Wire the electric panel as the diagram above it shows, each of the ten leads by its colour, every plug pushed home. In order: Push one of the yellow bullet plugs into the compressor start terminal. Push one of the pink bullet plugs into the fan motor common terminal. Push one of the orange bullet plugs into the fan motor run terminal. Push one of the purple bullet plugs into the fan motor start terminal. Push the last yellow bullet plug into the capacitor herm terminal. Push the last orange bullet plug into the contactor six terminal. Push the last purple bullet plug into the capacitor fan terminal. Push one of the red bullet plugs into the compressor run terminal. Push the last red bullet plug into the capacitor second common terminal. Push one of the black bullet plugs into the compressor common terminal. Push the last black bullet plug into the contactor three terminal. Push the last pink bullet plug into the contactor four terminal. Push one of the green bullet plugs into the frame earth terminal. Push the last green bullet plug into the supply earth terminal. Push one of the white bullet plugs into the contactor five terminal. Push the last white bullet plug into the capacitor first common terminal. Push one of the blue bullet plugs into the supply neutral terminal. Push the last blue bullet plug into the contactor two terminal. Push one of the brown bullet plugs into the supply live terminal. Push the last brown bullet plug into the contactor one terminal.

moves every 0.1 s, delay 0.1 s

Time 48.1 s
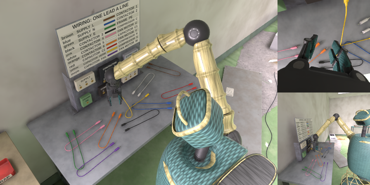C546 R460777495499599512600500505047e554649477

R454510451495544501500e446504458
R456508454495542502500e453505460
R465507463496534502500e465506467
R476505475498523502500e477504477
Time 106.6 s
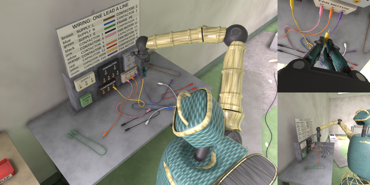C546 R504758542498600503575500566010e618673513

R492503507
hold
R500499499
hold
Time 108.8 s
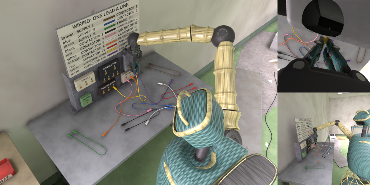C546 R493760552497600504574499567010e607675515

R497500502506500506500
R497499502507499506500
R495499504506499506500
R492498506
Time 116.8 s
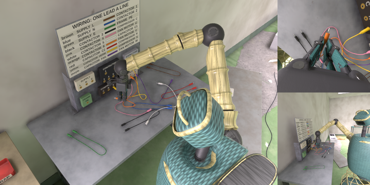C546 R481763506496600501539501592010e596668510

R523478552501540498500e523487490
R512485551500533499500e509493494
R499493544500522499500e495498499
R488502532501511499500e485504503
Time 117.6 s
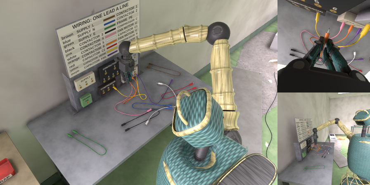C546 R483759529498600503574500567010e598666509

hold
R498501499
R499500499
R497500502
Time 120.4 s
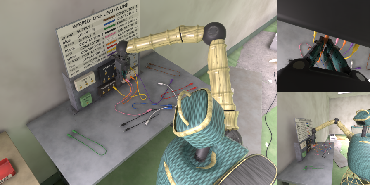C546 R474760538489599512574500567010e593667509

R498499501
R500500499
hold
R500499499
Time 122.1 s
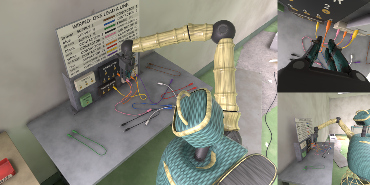C546 R488753527489598514578500563041e609660503

R555519514497521498500e538501496
R554523524497524498500e533505499
R553524528497525498500e530506501
R553524529496525498500e529508501
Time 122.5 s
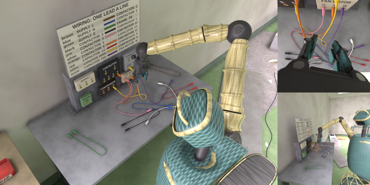C546 R511761535495599513594501533047e624662502

R553524530496525498500e528509501
R552524530497525498500e528510501
R552524530497525499500e527511500
R552524529497525499500e527512500
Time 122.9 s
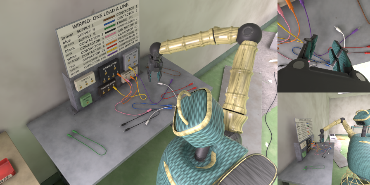C546 R531770546499600509600501502047e637666502

R551523529497525499500e527513500
R547522527498523499500e524512500
R539518521498518500500
R527512515499513500500
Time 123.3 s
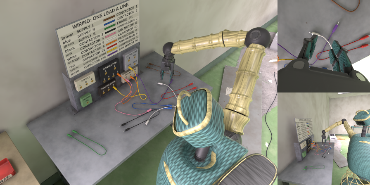C546 R553780558501600504595500467047e649672502

R514506508500507499500
hold
hold
hold
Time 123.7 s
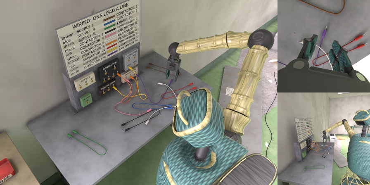C546 R558782560502600503591500459047e650672502

hold
hold
R498499499
hold
R498500499
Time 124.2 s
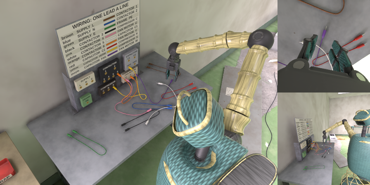C546 R558782560502600503591500459047e649672502

hold
hold
R500499500
R500504500500501500476
R499513501e498506506
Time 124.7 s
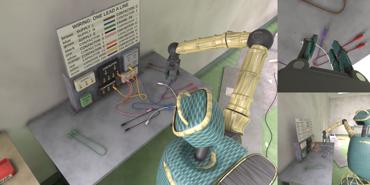C546 R558782560502600503591500459047e649672502

R498521501500501500500e495508509
R498524502500502500500e493508510
R499521501
R500517500
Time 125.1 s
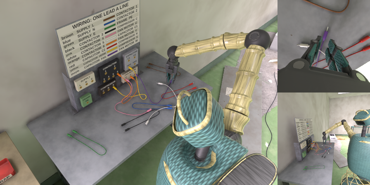C546 R557792561502600503590500457023e646675506

R500512500
R499507500
R499503499
hold
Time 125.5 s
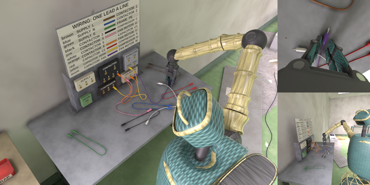C546 R557796561502600503590500457023e645676507

hold
hold
R500501500500500500490
R500501500500500500490
R500501500500500500479
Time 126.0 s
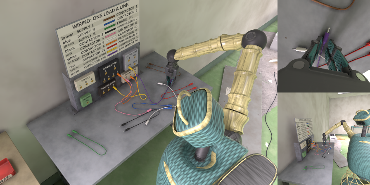C546 R557796561502600503590500457013e645676508

hold
hold
hold
R501494500
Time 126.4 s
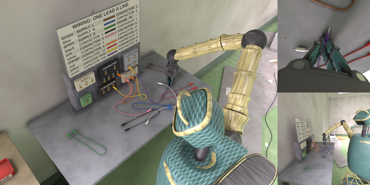C546 R557796561502600503590500457010e645676508

R501484500
R494472496500495500500e506494493
R482463491500485500500e502494494
R470460488500475500500e495493497
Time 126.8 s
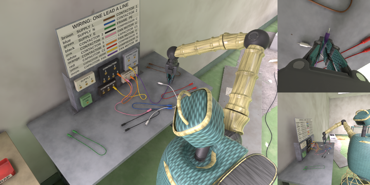C546 R552783559501600504596500471010e647674505

R461462484500468500500e488495501
R457465482500464500500e484496503
R457466481500463500500e483497504
R456466482500462500500e482497505
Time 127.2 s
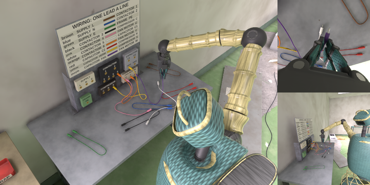C546 R536770553500600504598499518010e640671506

R456466482500462501500e479497506
R457472488500467501500e475499507
R458482500500474501500e469502510
R463494510500484500500e468504511
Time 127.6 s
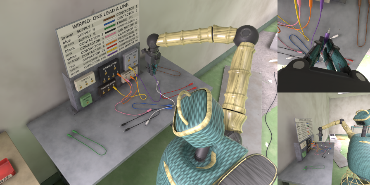C546 R517758549498600503578500562010e629671509

R474503515500493500500
R486505513
R495502506
R499500501
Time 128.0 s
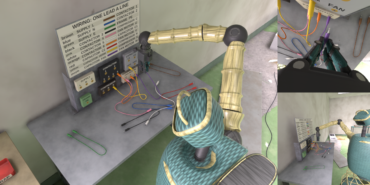C546 R510759554498600503574500567010e621672512

hold
hold
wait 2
R502500500
hold
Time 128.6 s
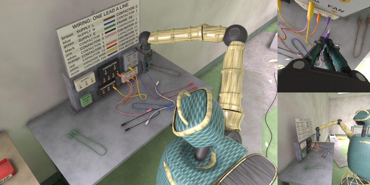C546 R510759554498600503574500567010e621672512

R501500500
hold
hold
hold
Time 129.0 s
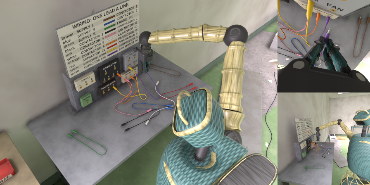C546 R510759554498600503574500567010e621672512

R493500505501500501500
R486501509
R486501509501500501500
R490500508
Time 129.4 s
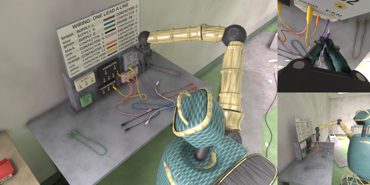C546 R507760556497600504574500567010e617672512

R494499506
R494499506
R493500506e494504504
R493500505
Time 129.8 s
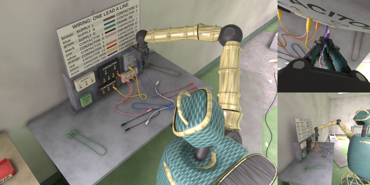C546 R503759560496600504574500567010e614673514

hold
hold
hold
hold
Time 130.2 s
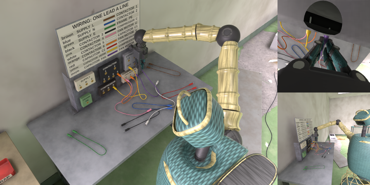C546 R503760560497600504574500567010e613673514

R499499501503500503500
R498499502506500506500
R497499503507500507500
R496498503506500506500
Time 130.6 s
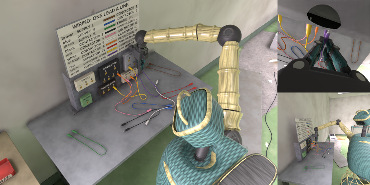C546 R502760561491599510574500567010e616673513

R494497505505500504500
R492497508
R493498507
hold
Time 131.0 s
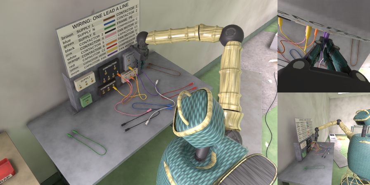C546 R501760562489599512574500567010e616673513

hold
hold
R498499501
R500499499
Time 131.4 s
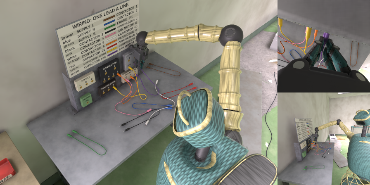C546 R501760562489599513574500567010e616672513

R501499498
hold
R501498499
hold
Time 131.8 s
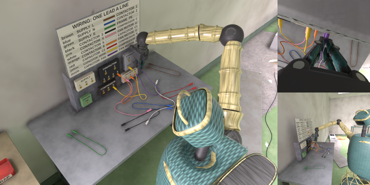C546 R501760562488598514574500567010e617672513

R501498499500500500510
hold
hold
hold
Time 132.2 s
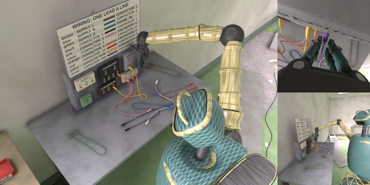C546 R502760562488598514574500567020e617672512

R500499499
R501489496e505499498
R506479491e512496495
R520479479e526492489
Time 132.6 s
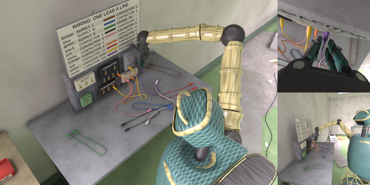C546 R503756560488598514574500567020e620671511

R533486469500502500527e538491484
R546497470499511499500e543492482
R553507480498521499500e542494482
R557517493497530498500e537497484
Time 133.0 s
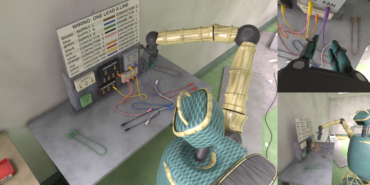C546 R521754549490598515584500554047e638668504

R558522502496536498500e531499487
R557525506496539498500e528501488
R558525507496539498500e528502488
R558524507496539499500e528503487
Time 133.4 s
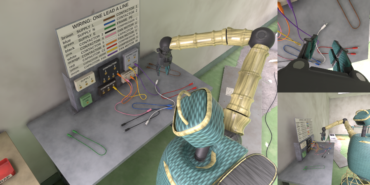C546 R546764550499599512600501502047e651669498

R558524506496539500500e528503486
R557525506496539500500e527505487
R554523506497537500500e525506488
R539517505498527499500e516503491
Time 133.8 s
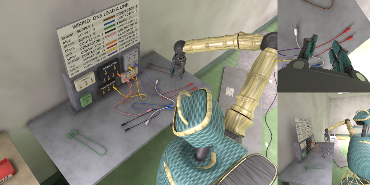C546 R570774553503600506586501448047e665671492

R523510503499517499500e508501495
R514506502499511499500e502496495
R513506501499509500500e483474487
R514506501499510500500e469459481
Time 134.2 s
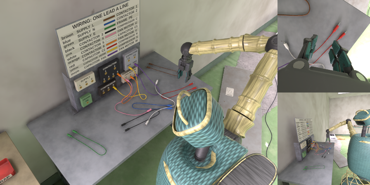C546 R579778554503600504574500432047e664668488

R514504501500510500500e471465483
R513504501500510500500e480477488
R517506502499511500500e483483491
R520509503499513501500e481483491
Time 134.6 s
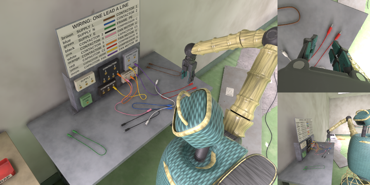C546 R585780554504600502562500421047e654656483

R517507502500512501500e484486492
R508503500500507500500
R502501500
hold
